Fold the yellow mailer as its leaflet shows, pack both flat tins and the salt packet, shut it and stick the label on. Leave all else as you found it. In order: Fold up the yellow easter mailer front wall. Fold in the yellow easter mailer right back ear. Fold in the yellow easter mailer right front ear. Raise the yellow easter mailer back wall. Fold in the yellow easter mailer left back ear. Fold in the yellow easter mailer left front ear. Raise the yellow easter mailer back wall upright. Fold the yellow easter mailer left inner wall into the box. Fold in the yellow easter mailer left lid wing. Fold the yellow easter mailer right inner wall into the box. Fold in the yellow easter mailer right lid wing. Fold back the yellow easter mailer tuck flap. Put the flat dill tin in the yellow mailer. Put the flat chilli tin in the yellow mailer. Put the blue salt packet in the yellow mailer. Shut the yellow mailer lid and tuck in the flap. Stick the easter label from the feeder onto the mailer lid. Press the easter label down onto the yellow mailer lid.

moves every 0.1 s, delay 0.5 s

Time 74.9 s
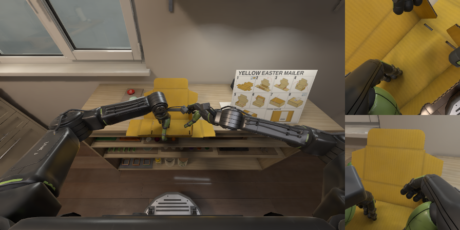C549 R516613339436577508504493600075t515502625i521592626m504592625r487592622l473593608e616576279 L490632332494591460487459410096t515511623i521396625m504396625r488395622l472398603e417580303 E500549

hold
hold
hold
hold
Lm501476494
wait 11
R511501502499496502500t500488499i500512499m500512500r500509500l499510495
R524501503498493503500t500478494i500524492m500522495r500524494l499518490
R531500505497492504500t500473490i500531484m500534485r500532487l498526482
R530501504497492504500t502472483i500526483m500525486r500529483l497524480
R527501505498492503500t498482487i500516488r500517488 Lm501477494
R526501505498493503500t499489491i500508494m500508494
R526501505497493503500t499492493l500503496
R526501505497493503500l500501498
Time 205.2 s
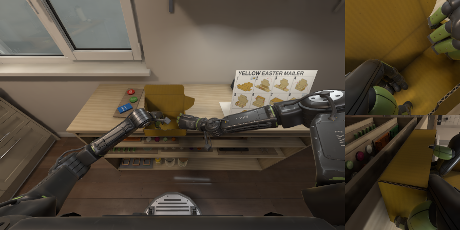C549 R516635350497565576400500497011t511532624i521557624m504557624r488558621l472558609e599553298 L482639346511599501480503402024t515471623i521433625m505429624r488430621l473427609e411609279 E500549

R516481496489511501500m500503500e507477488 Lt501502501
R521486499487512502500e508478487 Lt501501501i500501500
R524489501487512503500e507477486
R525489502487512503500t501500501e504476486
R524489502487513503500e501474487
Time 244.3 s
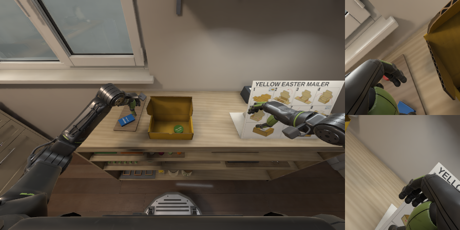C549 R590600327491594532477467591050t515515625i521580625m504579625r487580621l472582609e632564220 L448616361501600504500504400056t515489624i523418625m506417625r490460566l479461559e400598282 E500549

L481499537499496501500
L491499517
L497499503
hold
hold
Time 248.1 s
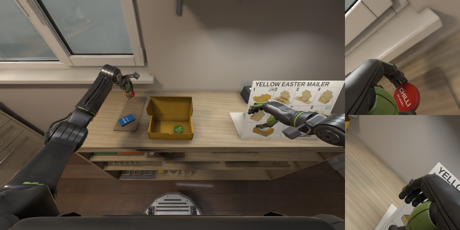C549 R590600326491594532477467591050t515515625i521580625m504579625r487580621l472582609e632564219 L435616387499600503508503400049t515485624i524422625m507421626r490460559l479460553e407591292 E500549

L516491449501507499500t501488499r500498499
L516491449501507499500
L517491448501507499500
L516492450501506500500
L510495468500504500500
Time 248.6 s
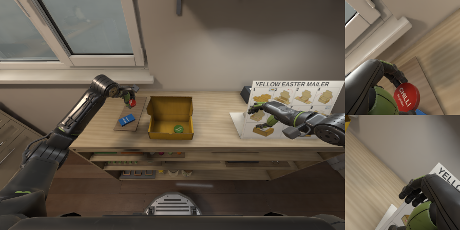C549 R590600327491594532477467591050t515515625i521580625m504579625r487580621l472582609e632564220 L444611360500600507497507400048t515485624i524422625m507421626r490459557l478458551e395596279 E500549

L503498488
L500500498
hold
hold
hold
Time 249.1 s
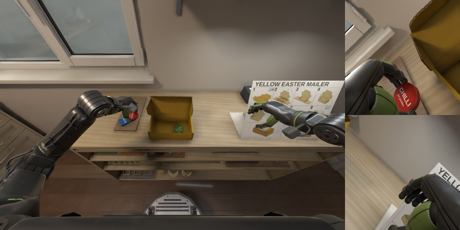C549 R590600327491594532477467591050t515515625i521580625m504579625r487580621l472582609e632564220 L453606335502599510486510402049t515485625i524422625m507421626r490457556l478458551e390597271 E500549

B497498500
B489493501
L500498498 B481487501
B479486501
B487491501
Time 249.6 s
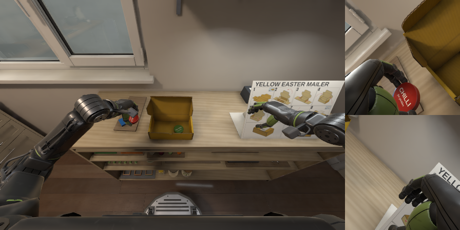C549 R590600327491594532477467591050t515515625i521580625m504579625r487580621l472582609e632564220 L453606333502600509485509402049t515485625i524422625m507421626r490457556l478458551e390597271 E500549

hold
hold
hold
hold
hold
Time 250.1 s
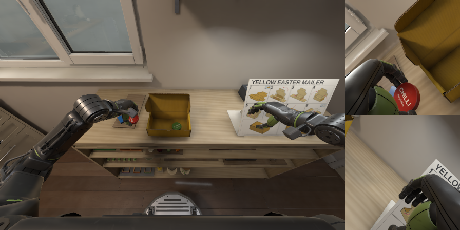C549 R590600326491594532477466591050t515515625i521580625m504579625r487580621l472582609e632564220 L453606333502600509485510402049t515485625i524422625m507421626r490457556l478458551e390597271 E500549

hold
hold
hold
hold
L517507496502507499500
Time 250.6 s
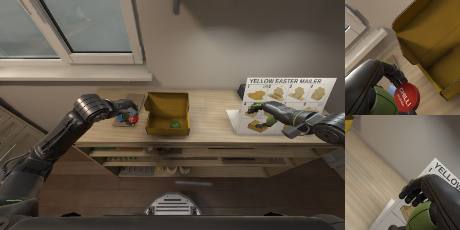C549 R590600326491594532477467592050t515515625i521580625m504579625r487580621l472582609e633564219 L453607333502600509485509402049t515485625i524422625m507421626r490457556l478458551e391597270 E500549

L536514490504514499500
L545516486504517499500
L545514488504516499500
L542511498503514499500
L539509511501512500500
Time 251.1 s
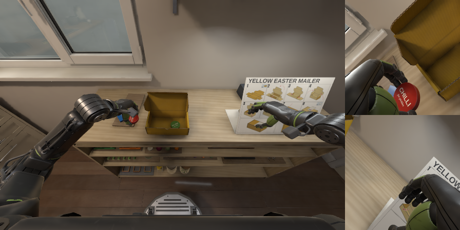C549 R590600327491594532477467591050t515515625i521580625m504579625r487580621l472582609e632564220 L454606334502600509484510402049t515485625i524422625m507421626r490457556l478458551e391598271 E500549

L535507525499511501500
L530507532497509501500
L518515533495505502500
L506525528494501503500
L500529517495500503500
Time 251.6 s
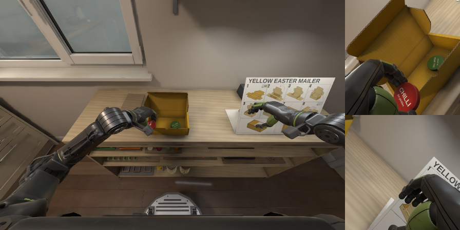C549 R590600327491594532477467591050t515515625i521580625m504579625r487580621l472582609e632564221 L477614330507599514457516411049t515485625i524422625m507421626r490457556l478458551e402606276 E500549

L498529507496500502500
L498529502497499502500
L499527502498499502500
L500521501498500501500
L499514500
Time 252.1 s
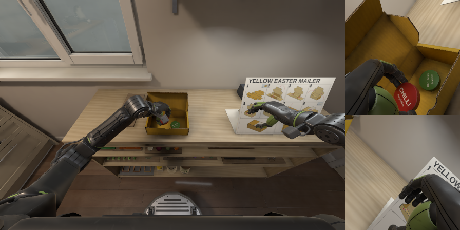C549 R589600327491594532477467591050t515515625i521580625m504579625r487580621l472582609e632564220 L488624345504600505447506415049t515485625i524422625m507421626r490457556l478458551e413605284 E500549

L499506500
hold
hold
hold
L499499500
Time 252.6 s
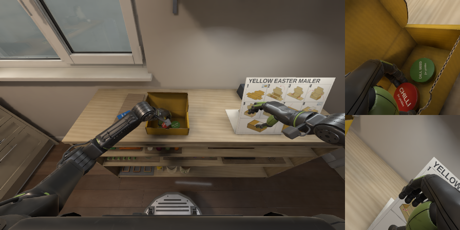C549 R590600327491594532477467591050t515515625i521580625m504579625r487580621l472582609e632564220 L488637347500600500447500415049t515485625i524422625m507421626r490457556l478458551e415608283 E500549

hold
hold
hold
hold
Lt500491499i499503500m500505499
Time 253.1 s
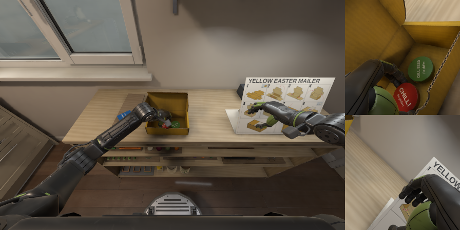C549 R590600327491594532477467591050t515515625i521580625m504579625r487580621l472582609e632564221 L488638347500600500447500415049t515485625i524422625m507421626r490457556l478458551e415608283 E500549

Lt500497500i500501500m500501500
Lt500501500i500499500m500499500
Lt500504500i500497500m500497500
Li500497500m500497500
hold
L499497499
L499487497502500499500
L498476496503500498500r500501502l500501501
L498470496503500498500r500503503l500502504
L498469495503500498500t500499500r500501505l500501503
L499468490504500498500r500501503l501501505
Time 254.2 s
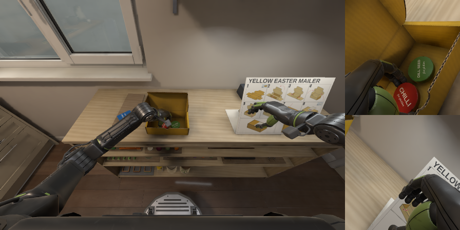C549 R590600327491594532477467591050t515515625i521580625m504579625r487580621l472582609e632564220 L488638347500600500447500415056t515489625i524419625m507418626r490457556l478458551e415608283 E500549

L497470483505500497500r500500502
L489475473506498497500r500499504l500500503
L480482465505495497500r500500504l500500502
L472489463504493497500l500500502
L468494467503491498500
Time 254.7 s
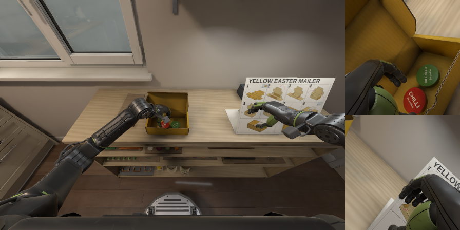C549 R590600327491594532477467591050t515515625i521580625m504579625r487580621l472582609e632564220 L488625345503600505448506415056t515489625i524419625m507418626r490459560l478460554e413605284 E500549

L468496481500487499500r500501501
L471495496499483500500r500501501l501501501
L472494503498481501500
L472494503498481501500r500500501
L472495502498482500500
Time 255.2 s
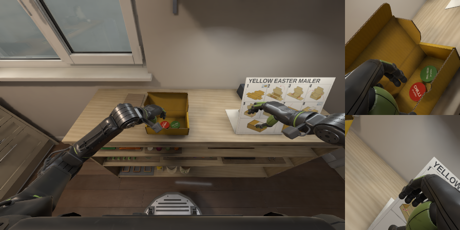C549 R590600327491594532477467591050t515515625i521580625m504579625r487580621l472582609e632564220 L479615330508599515455517412056t515489625i524419625m507417626r490459565l478460559e400607273 E500549

L472495503499482500500
L472496507498481500500e498495503
L473498513497481500500
L474501522497482500500
L475504528497482499500
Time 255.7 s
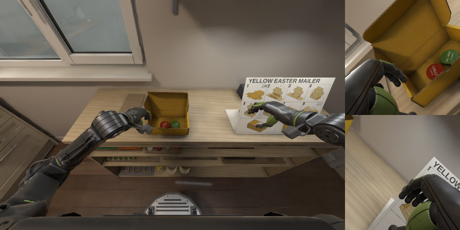C549 R590600327491594532477467591050t515515625i521580625m504579625r487580621l472582609e632564220 L464612328503599515485515402056t515489625i524419625m507417626r490460566l479461560e397606270 E500549

L474505531496482499500
L474504531496482498500
L474504530496482498500
L474505530497482499500
L475505530497482499500
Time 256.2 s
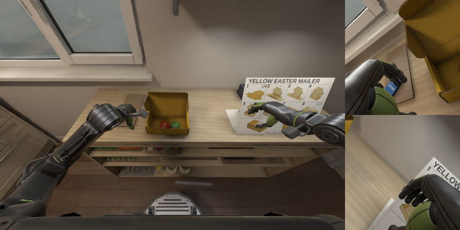C549 R590600327491594532477467591050t515515625i521580625m504579625r487580621l472582609e632564220 L450612336499599511519511402056t515489625i524419625m507417626r490460566l479461560e398604273 E500549

L477504527497484499500
L486501516498490499500
L495500504
hold
L499499498
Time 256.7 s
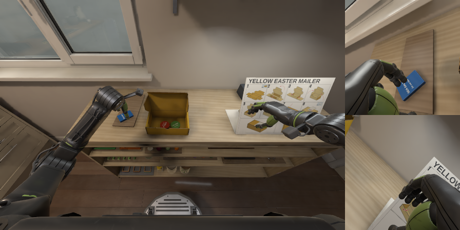C549 R590600327491594532477467591050t515515625i521580625m504579625r487580621l472582609e632564220 L437615351499600503548503412056t515489625i524419625m507417626r490460566l479461560e402603279 E500549

L498502500t500507500i500492500m500493500
L493516506t500511500i500488500m500489500
L488529511500501501500
L488532511e496505492
L491529507
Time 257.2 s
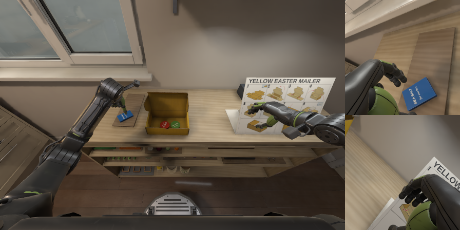C549 R590600327491594532477467591050t515515625i521580625m504579625r487580621l472582609e632564220 L431616358500600500561499421056t515489625i524419625m507417626r490460566l479461560e405601283 E500549

L495525503501500500500
L498521500
L500515499
L500509499
L499504499
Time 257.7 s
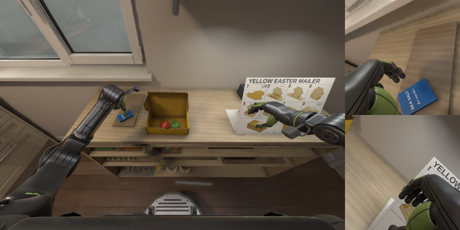C549 R590600327491594532477467591050t515515625i521580625m504579625r487580621l472582609e632564220 L427628363499600499561500420077t515499625i524407625m507407626r490460566l479461560e404603280 E500549

hold
L499500499
hold
Lt500494500i500508500m500507500
L499499499t500489500i500513500m500512500
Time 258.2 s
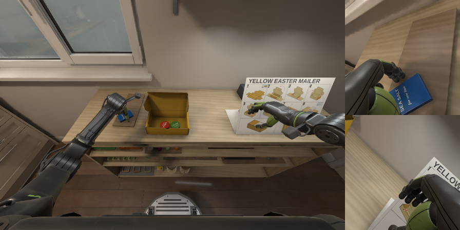C549 R590600327491594532477467591050t515515625i521580625m504579625r487580621l472582609e632564220 L427637363499600500561500420078t515500625i524407625m507407626r490460566l479461560e405606278 E500549

L499498499i500512500
L499498499t500489500i500512500m500512500
Lt500490500i500507500m500511500
Lt500490500m500506500
Lt500499500i499501500m500500499
Lt500494499i499502499m499502498r500500498l500499498
L499496499t500490499i499505499m499505498r500500497l500500497
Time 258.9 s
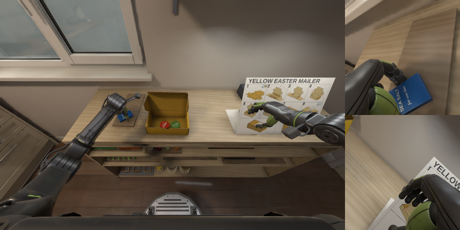C549 R590600327491594532477467591050t515515625i521580625m504579625r487580621l472582609e632564220 L426637363499600500561500420057t515491625i524419625m507418626r490460566l479461560e405606278 E500549

L499484499t501489499l501500497
L499470499t501488499i500507500m500507499r500500497l501500497
L500458499r500500497
L500456499l500500497
L499471499t500488499r500500497l500500498
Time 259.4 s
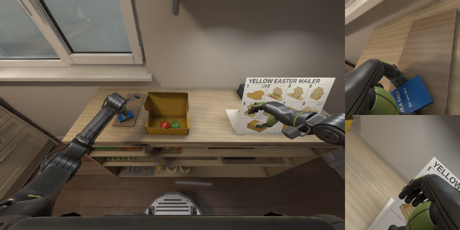C549 R590600327491594532477467591050t515515625i521580625m504579625r487580621l472582609e632564220 L426636363499600500561501420052t515489625i523422625m506422625r490460565l479461559e405606278 E500549

hold
L499499499r500499497l500499498
hold
L503497495501502500500
L515492481502507500500r499499498l500499499e493502493
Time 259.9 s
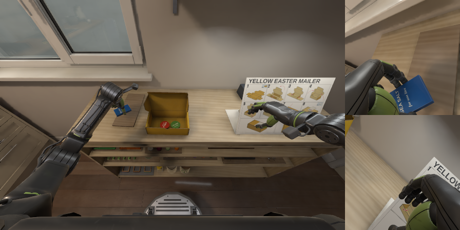C549 R590600327491594532477467591050t515515625i521580625m504579625r487580621l472582609e632564220 L426619363499600501561501420050t515488625i524423626m506423625r490460561l479461555e404600283 E500549

L527488467502513500500e490504488
L533486460503516501500
L534485459503516501500m500505499r500498499l500499499
L535485459503516500500
L535486461502516500500
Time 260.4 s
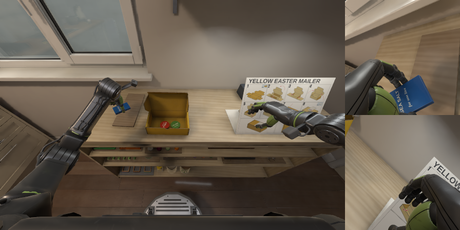C549 R590600327491594532477467591050t515515625i521580625m504579625r487580621l472582609e632564220 L428618362499600501559501419050t515488625i524423626m506423625r491459558l479460552e403601281 E500549

L535487465502517500500
L537491470503518500500
L538500481503518501500
L539507491503518501500
L539510494503518500500e509505503
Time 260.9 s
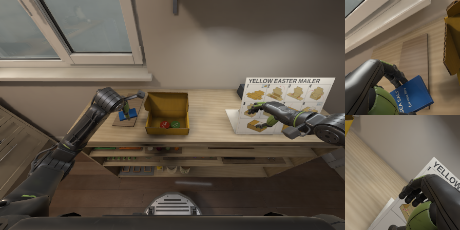C549 R590600327491594532477467591050t515515625i521580625m504579625r487580621l472582609e632564220 L446610342499600507533507406050t515488625i524423626m506423625r490457556l478458551e401604277 E500549

L538511493503518500500
L537510491504519500500
L538509492503518500500
L537508506501513500500
L535506524499509500500
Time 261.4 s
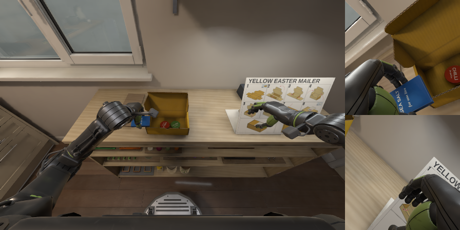C549 R590600327491594532477467591050t515515625i521580625m504579625r487580621l472582609e632564220 L467610331501599513501513401050t515488625i524423626m506423625r490457556l478458551e406607278 E500549

L530509535496506501500
L523515536494504502500
L511522530493502502500
L502528520494501501500
L498530511495500501500
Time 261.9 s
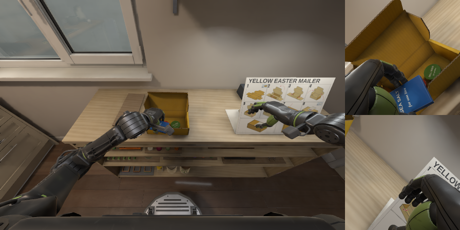C549 R590600327491594532477467591050t515515625i521580625m504579625r487580621l472582609e632564221 L488615332504599516472517405050t515488625i524423626m506423625r490457556l478458551e416609283 E500549

L498529505496499501500
L499522501497499501500
L499515500
L499507500
L499502499500500500500
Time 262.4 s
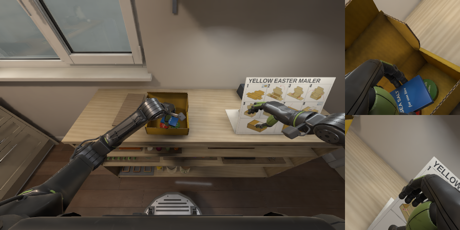C549 R589600327491594532477467591050t515515625i521580625m504579625r487580621l472582609e632564220 L496627346502600505466505406050t515488625i524423626m506423625r490457556l478458551e423608287 E500549

hold
hold
Lt501491499i499504499m500504499
Lt500497500i500501500m500501500
Lt500501500i500499500m500499500
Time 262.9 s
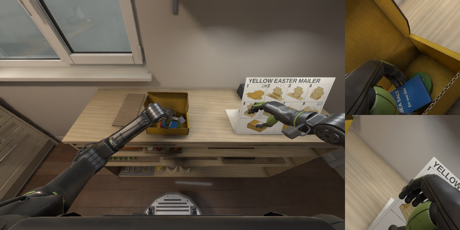C549 R589600327491594532477467591050t515515625i521580625m504579625r487580621l472582609e632564220 L496635347500600501467501406050t515488625i524423626m506423625r490457556l478458551e424610286 E500549

L498500499t500503500i500496500m500496500
Lt500503500
hold
L498497499t501500500
L499487498502500499500t500498500i500497500m500499500r500501502l500501501
L499476497503500499500m500499500r500502506l501502505e496493506
L499471496504500499500t500498500i500498500r500501504l500501504
L499470494504500498500r500503504l501502504
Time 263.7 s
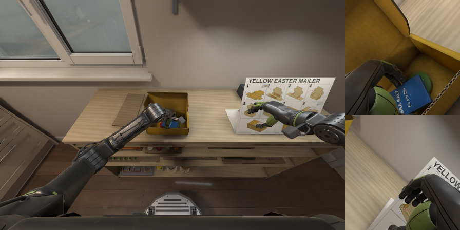C549 R589600327491594532477467591050t515515625i521580625m504579625r487580621l472582609e632564220 L496635347500600501467501406057t514491624i524420625m506419625r490457556l478458551e424610286 E500549

L498471486505500498500r500502504l501502503
R497499500499500500500 L496472478507500498500l501501503
R487500505493499502500 L488479472506498498500
R478500510488499504500 L479487468505497498500r500500502
R473501514485499504500 L472493467503496499500l500500501
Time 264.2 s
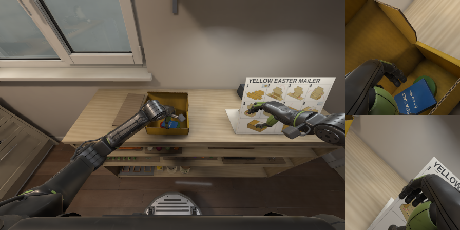C549 R589600327491594532477467591050t515515625i521580625m504579625r487580621l472582609e632564220 L496626346502600505467506406057t515490624i524417625m506418625r490458560l478460555e423607288 E500549

R473502514485499504500 L467495471501496498500r500499501l500500502
R473502514485498504500 L458492486495500496500r500499501e460491479
R474501513485498505500 L451488500490504493500e452480480
R474501513486499505500 L447486507489505491500
R474502513486499504500 L450487509488505491500
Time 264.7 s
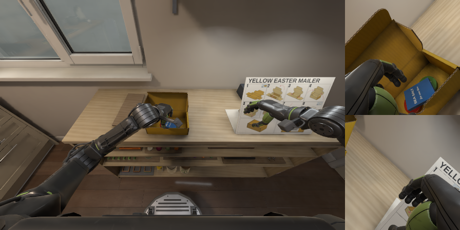C549 R583601330487597520477477595050t515515625i521580625m504579625r487580621l472582609e633557233 L490615333505599516470517406057t515490624i524417625m506418625r490461565l479461558e414609282 E500549

R474502513486499504500 L462489513486503493500
R474503513485499504500e481485541 L475493518484502494500
R475503513485499505500e479487539 L484497521483501495500
R475503513486499505500 L488498523482501496500
R475503513486498504500 L490499522482501497500
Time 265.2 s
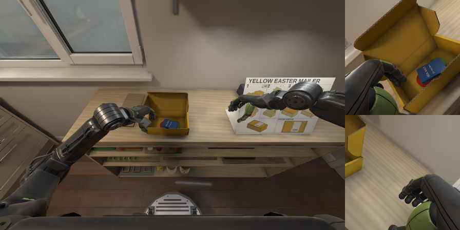C549 R571603335479598495475500597050t515515625i521580625m504579625r487580621l472582609e631548252 L469611329515599505469510405057t515490624i524417625m506418625r490460566l479461560e395603271 E500549

R474502513486498504500 L490499522483501497500
R474502512486499505500 L490500522483500496500
R474503512486499505500 L490500522482500496500
R474505513486499504500 L490500522482501497500
R473506515488499504500e465509532 L492501522483501497500
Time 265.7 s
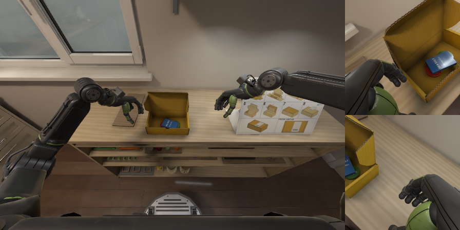C549 R555604342471589465472527592050t515515625i521580625m504579625r487580621l472582609e618540277 L455607339526593472466482408057t515490624i524417625m506418625r490460566l479461560e394594278 E500549

R473509517490499503500 L498505523486500497500
R473511519493499502500 L507510524490500498500
R473515522496500501500 L520517526495500499500
R475516522 L528519525
R485511512 L520512515
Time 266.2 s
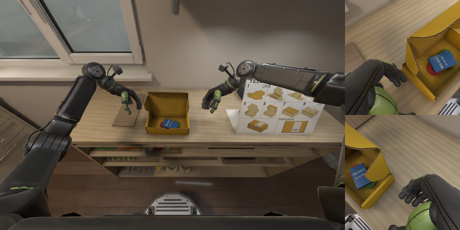C549 R541606349466574442466548581050t515515625i521580625m504579625r487580621l472582609e602544294 L451607350531576443462455419057t515490624i524417625m506418625r490460566l479461560e405586293 E500549

hold
R500498498 L500499498
hold
R499499499 L501500498500500500500
R495501501501499501500 L507502499500501500500t500495500i500502500m500502500r500500499l500500499
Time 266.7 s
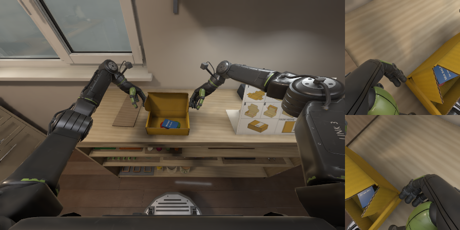C549 R527614359465567434464555575050t515515625i521580625m504579625r487580621l472582609e584552304 L459614363533567433460446426057t515490624i524417625m506418625r490460566l479461560e422578303 E500549

R491502501501498501500 L513503498500502500500t500496500i500504500m500503500r499500500
R489502500501498501500 L515503497500502500500t500496500i500502500r500500499
R488503499501498500500 L515503496500502500500t500501500m500501500r500500501
R488503499501498500500 L515503496501502500500t500499500i500501500l500500501
R489502499501498501500 L514503497501502500500t500500499
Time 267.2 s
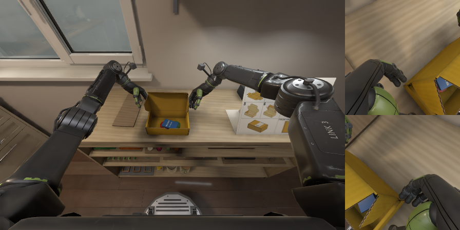C549 R526614360465567435464555576050t515515625i521580625m504579625r487580621l472582609e584553305 L460615364533567434460446426057t515489624i524417625m506418625r490460566l479461560e423578304 E500549

L508501498t500499500
R498499499
Ll501500500
R500499498
hold
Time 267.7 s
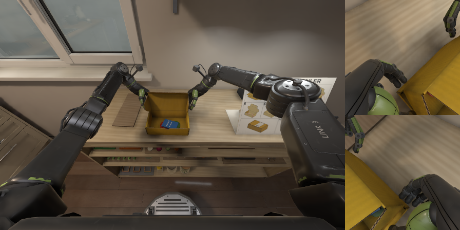C549 R520616361466568435460553575050t515515625i521580625m504579625r487580621l472582609e579555307 L468617363530568433457447427051t515486624i524420625m506420625r490460566l478461560e427580304 E500549

hold
R501499498 L501499498
hold
R501499498
hold
L500498498
Rt500501499i500499500r500499500l500499500 Lt500499500i500501500m500501500
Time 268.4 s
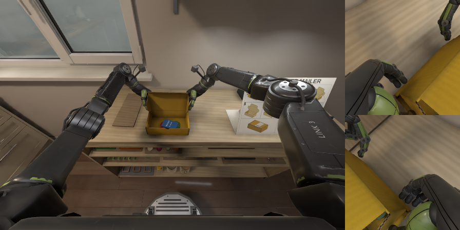C549 R519617361466568435460552575050t515515625i521580625m504579625r487580621l472582609e579555307 L469618363530568433457447427050t515486624i524421625m506420625r490460566l479461560e428580304 E500549

R499498499501502500500t500505499i500495500m500496500r500495500l500495500 L501498498501498499500t500495500i500505500m500505500
R497497498502506500500 L502496497502495499500
R497496498503508501500t500504500i500495500m500496500r500495500l500496500 L503496497503492499500i500505500m500505500
R496495498504509501500t500503500i500495500m500496500r500495500l500495500e511491495 L504495497504491498500t501496500i500505500m500505500
R496496498504509501500t500503500m500496500r500495500l500495500e509488496 L504495497504491498500t501496500i500505500m500505500
R495495497503509501500t500503500i500496500m500496500r500495500l500495500e508492497 L503495497503492498500t501501500i500505500m500505500
